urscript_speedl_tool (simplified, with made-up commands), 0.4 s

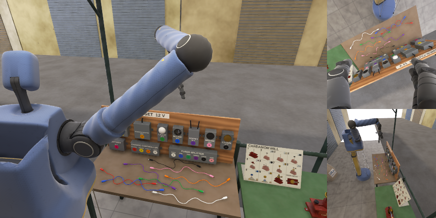R 41 452 1130, -4 99 10, -74 -9 66, 152, tips 0 -92 177, 15 90 178, -15 90 178. Base. Camera 1197, -1 46 89, 100 1 0

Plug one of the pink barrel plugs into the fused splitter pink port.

speedl(in_tool([-0.084, -0.218, 0.140, -0.07, -0.05, 0.45]), a=5)
rq_move(0)
set_thumb([0.000, 0.000, 0.000])
set_index([0.000, 0.000, 0.000])
set_middle([0.000, 0.000, 0.000])
set_base([0.000, 0.000, 0.000])
